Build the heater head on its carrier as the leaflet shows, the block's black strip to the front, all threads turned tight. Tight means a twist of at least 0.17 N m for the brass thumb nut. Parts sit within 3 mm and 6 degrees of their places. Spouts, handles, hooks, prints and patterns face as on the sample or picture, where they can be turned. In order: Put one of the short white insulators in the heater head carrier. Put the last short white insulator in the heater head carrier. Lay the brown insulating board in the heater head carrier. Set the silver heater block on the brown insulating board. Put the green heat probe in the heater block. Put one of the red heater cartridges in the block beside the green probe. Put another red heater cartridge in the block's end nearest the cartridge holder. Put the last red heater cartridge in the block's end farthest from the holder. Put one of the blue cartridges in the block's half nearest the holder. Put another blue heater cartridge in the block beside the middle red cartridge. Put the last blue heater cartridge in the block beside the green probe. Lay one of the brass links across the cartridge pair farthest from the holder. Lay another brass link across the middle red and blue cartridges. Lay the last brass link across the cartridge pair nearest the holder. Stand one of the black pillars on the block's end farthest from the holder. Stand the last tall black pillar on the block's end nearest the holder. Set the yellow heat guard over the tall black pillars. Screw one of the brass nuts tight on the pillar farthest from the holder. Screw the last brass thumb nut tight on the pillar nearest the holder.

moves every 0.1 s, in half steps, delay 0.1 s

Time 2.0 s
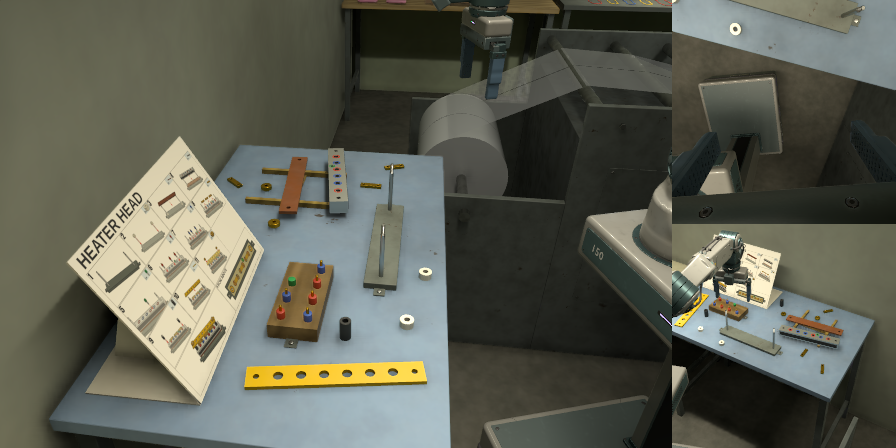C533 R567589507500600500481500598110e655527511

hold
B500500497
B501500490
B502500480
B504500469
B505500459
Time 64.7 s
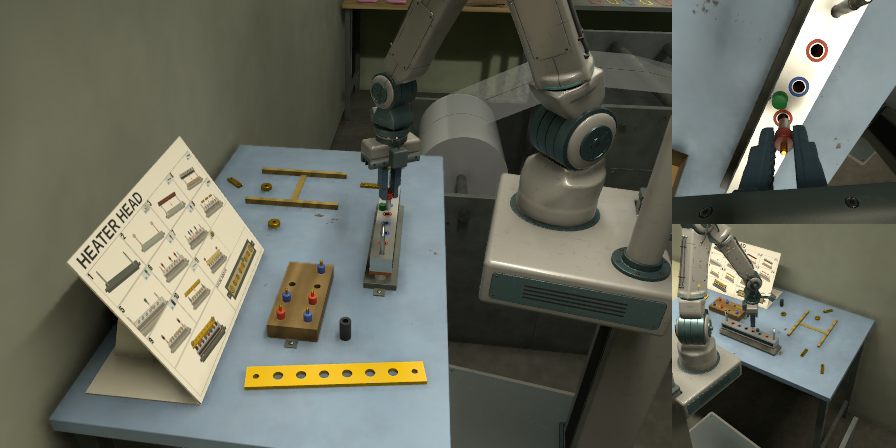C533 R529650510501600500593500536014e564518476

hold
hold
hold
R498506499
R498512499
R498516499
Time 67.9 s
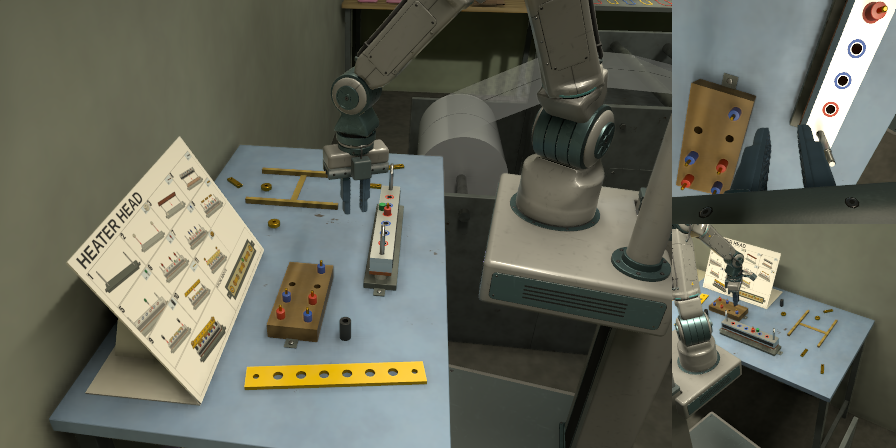C533 R510640481500600500597500525022e567520456

R443534410497512501503
R444540412497512501500
R448548419500510500500e465558441
R460556437500506500500e465558450
R472560455499504502500
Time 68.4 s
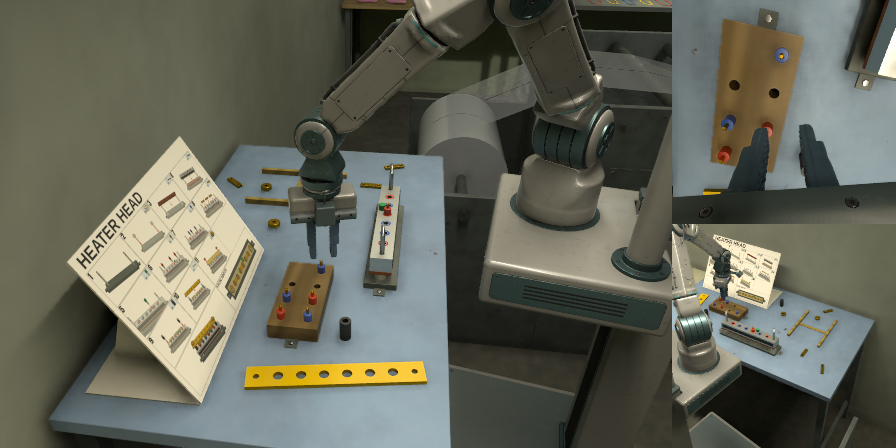C533 R494651456500600500599500514025e558533441

R485548480499504502500
R494530493
R500514500
hold
hold
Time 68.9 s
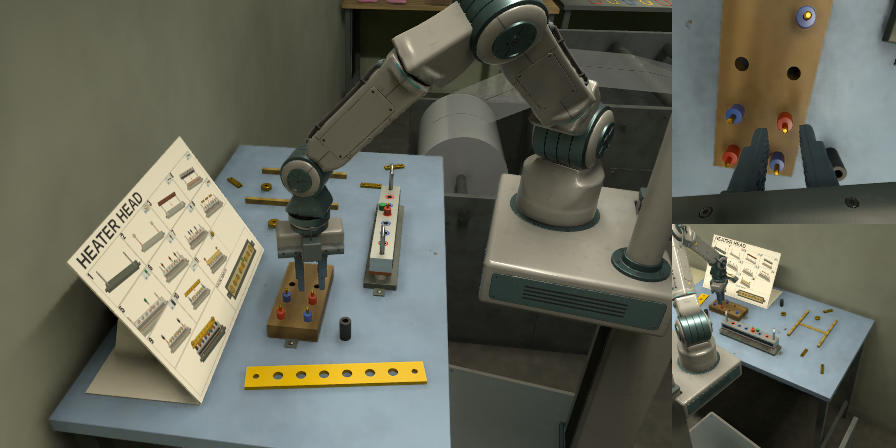C533 R490661450500600500599500512025e552541436

R500498500
hold
hold
R500510500
R502522501
R502532501
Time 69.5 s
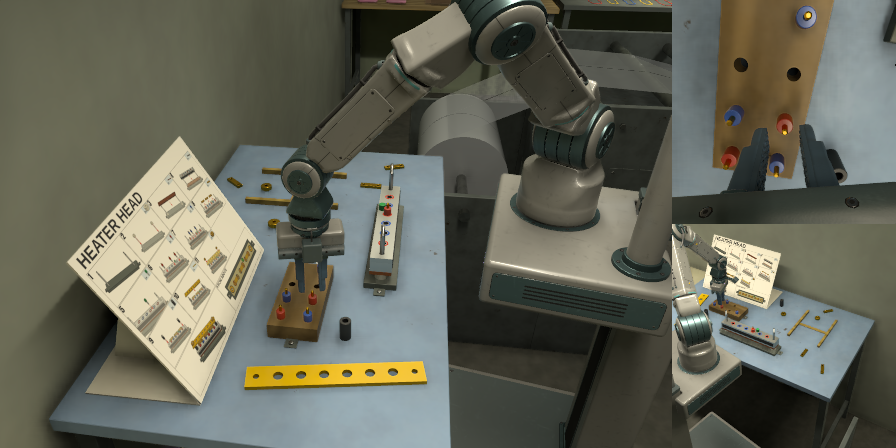C533 R490663450500600500599500512025e552542436

R499532502
R500526500
R500518500
hold
hold
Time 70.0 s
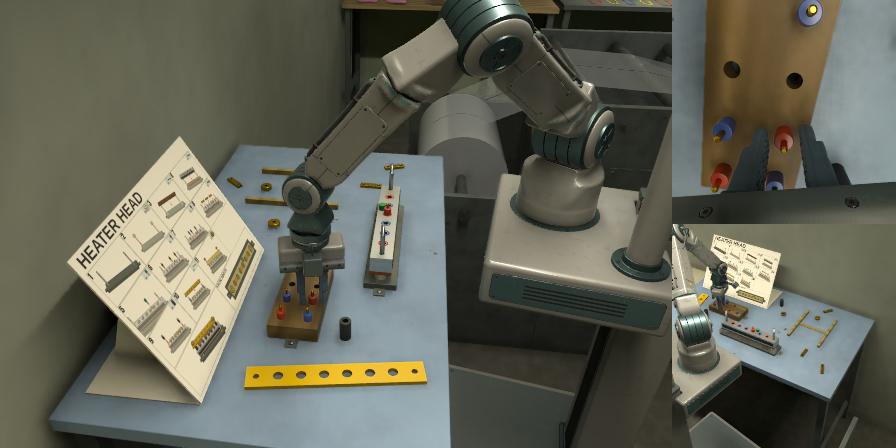C533 R490669450500600500599500512025e549545435

R500500500
R500500500500500500475
hold
hold
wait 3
R500484500
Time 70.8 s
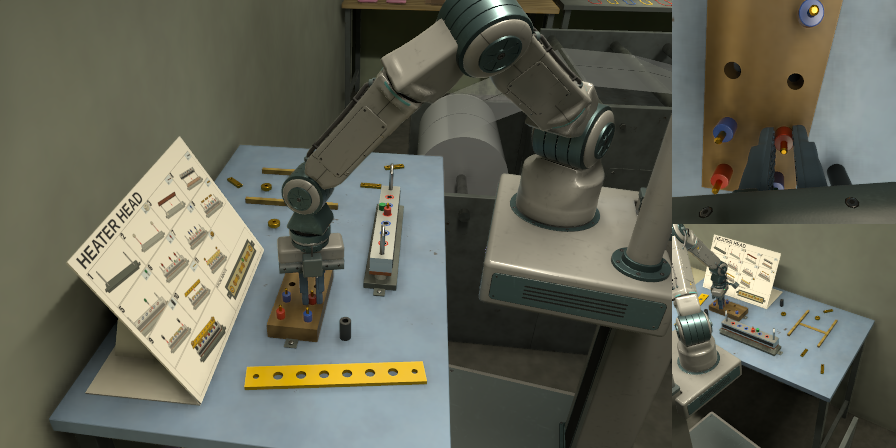C533 R490669450500600500599500512014e548546435

R502464501
R503434503
R508414508
R519404517
R533406530e559440526
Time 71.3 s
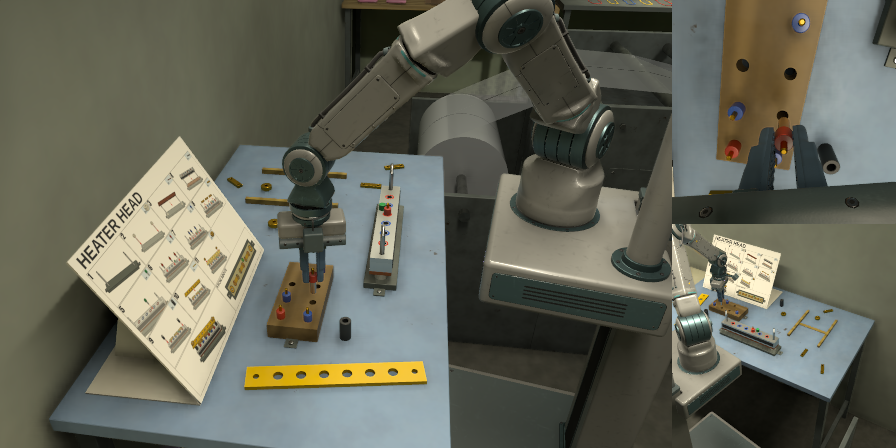C533 R490657450500600500599500512014e554538437

R544416543e560440533
R552426551e560442542
R560436559e561444551
R564444563e563446556
R570454565e563450560
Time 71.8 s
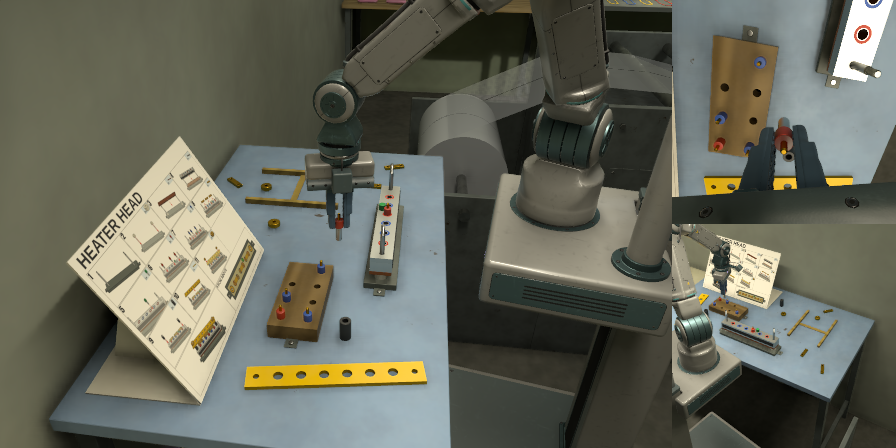C533 R504634463500600500599500512014e571522448

R571466568
R569488567
R565514561
R548550545
R530578531
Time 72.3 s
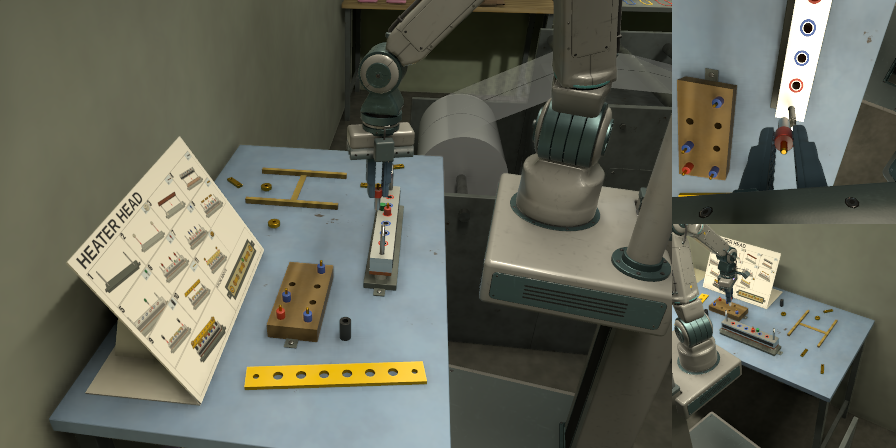C533 R522631479500600500599500511014e584512463

R513584515
R504574506
R502552501
R502530501
R500512500
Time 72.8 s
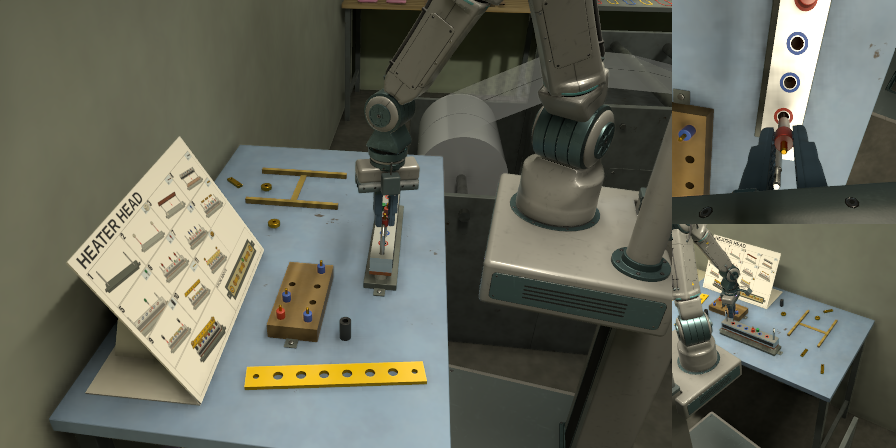C533 R524649482500600500599500511014e570518459

hold
hold
hold
R500504500
R498512499
R499518497
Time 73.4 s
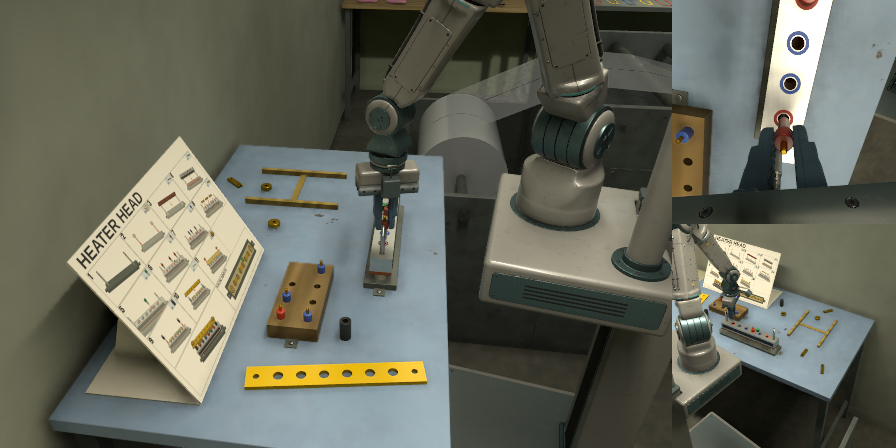C533 R524650482500600500599500512014e568519459

R501520498
R502526501
R500532500
R500526500
R500518500
